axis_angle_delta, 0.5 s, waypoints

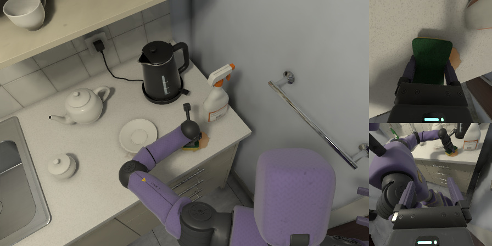R 160 -190 309, 15 94 -29, 94 -22 -24, 68. L 389 262 20, 34 8 -94, 21 -98 0, 54. Camera -55 146 925, 48 15 -87, 23 -97 -4

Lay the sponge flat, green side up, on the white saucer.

right position: 0.1 0.0 0.0
left position: 0.8 -5.2 0.0; rotation: -0.40 0.34 -0.85 0.3; gripper: 4.7
